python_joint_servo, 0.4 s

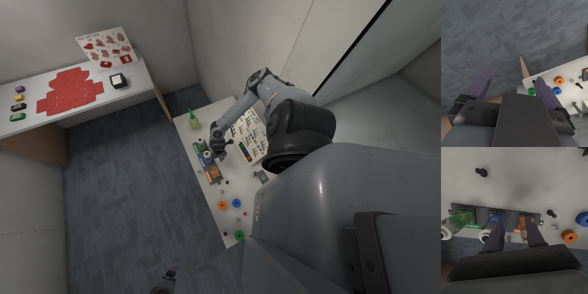R joints 11 65 -64 100 -42 -33 49, 237 -382 170, -1 -2 -100, -81 59 0, 44. L joints -20 2 -3 122 3 -103 1, 315 235 314, 0 0 -100, 0 -100 0, 94. Torso joints 763. Base. Head -80 66. Camera 170 -58 1072, 7 -40 -91, -98 -18 0
right.servo_j([0.189, 1.136, -1.117, 1.739, -0.738, -0.569, 0.852])
right.gripper.move(0.044)
left.servo_j([-0.342, 0.031, -0.057, 2.131, 0.048, -1.789, 0.017])
left.gripper.move(0.094)
torso.move(0.763)
base.move(0.000, 0.000, 0.000)
head.move(-1.394, 1.153)

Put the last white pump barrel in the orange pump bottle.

right.servo_j([0.005, 1.208, -1.212, 1.876, -0.443, -0.654, 0.718])
left.servo_j([-0.342, 0.031, -0.058, 2.132, 0.048, -1.788, 0.018])
head.move(-1.392, 1.153)
